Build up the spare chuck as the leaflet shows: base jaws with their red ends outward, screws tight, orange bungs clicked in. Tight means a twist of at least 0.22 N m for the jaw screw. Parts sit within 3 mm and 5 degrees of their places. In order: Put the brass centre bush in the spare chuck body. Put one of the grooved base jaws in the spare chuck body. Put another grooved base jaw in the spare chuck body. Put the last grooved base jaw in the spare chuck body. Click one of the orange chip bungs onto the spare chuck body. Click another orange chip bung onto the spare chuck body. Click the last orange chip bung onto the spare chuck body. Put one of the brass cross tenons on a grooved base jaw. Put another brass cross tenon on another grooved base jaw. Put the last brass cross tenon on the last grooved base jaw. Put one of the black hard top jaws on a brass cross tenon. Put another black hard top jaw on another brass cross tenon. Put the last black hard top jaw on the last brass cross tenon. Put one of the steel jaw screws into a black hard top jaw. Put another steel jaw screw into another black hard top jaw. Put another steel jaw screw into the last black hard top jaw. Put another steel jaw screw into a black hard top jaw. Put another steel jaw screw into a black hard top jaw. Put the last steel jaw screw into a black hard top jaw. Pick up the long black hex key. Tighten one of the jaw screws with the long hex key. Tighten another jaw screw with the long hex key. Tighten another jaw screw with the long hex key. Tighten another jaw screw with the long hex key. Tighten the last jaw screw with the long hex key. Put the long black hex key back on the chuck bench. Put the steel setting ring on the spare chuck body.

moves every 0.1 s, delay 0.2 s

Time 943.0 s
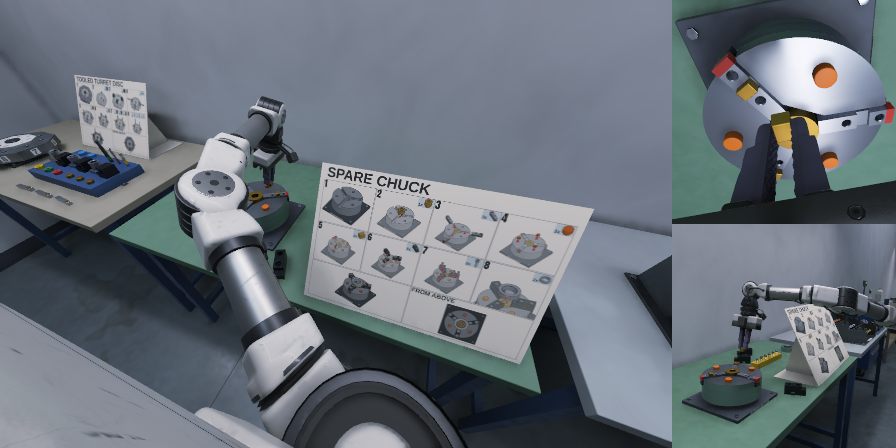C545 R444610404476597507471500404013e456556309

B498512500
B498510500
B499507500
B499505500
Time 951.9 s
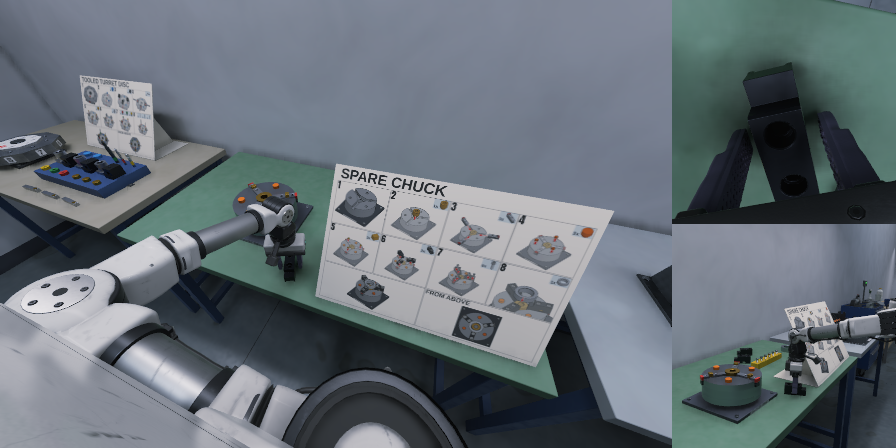C545 R465653349500600500400500493052e425569271

hold
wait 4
R500496500
R500490500
R500476500
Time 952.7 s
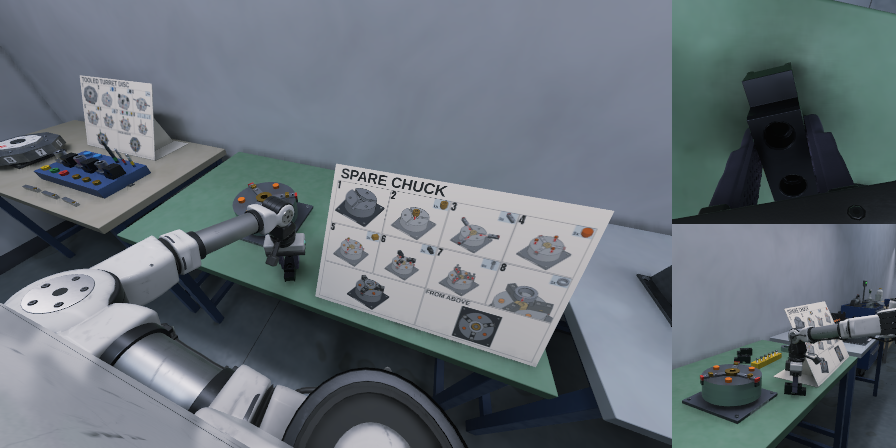C545 R465653349500600500400500493032e425569271

R500462501500499500500
R498451508500494500500e504480499
R494447517500485500500
R489447530500471500500
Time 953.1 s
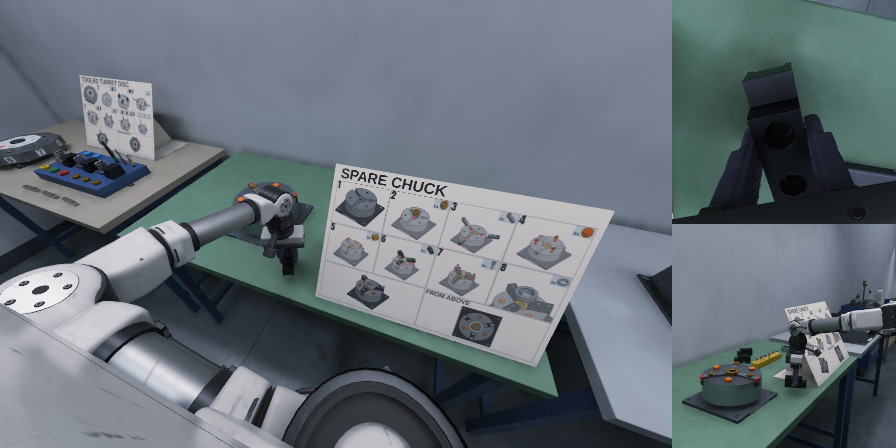C545 R465642350500600500400500492032e425564270

R484451537500461500500
R485461534500464500500
R487472523501473501500
R493484511501486501500
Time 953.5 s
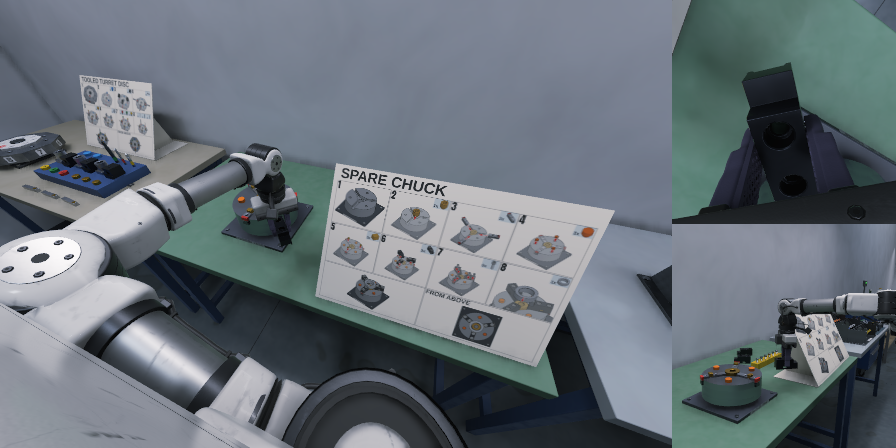C545 R460622362501600500413500451032e429555275

R497493503
hold
R500499500500500500500
R500498500
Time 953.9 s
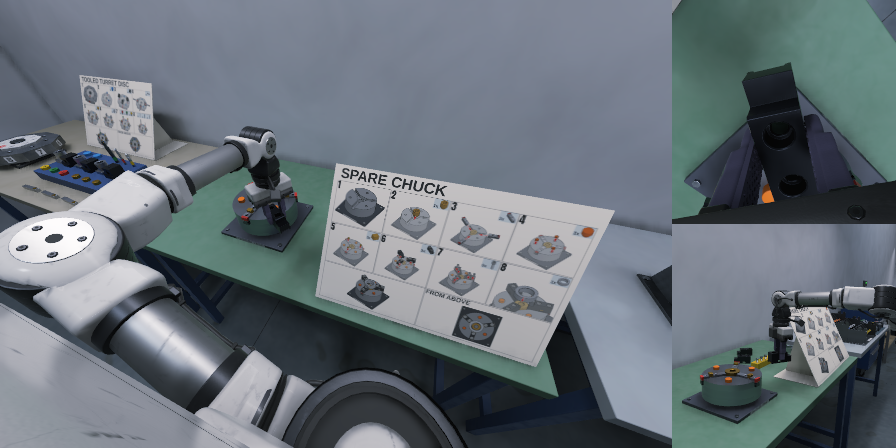C545 R457617366500600500423500436032e432552278

B503504500
B508510500
B514517500
B519524500
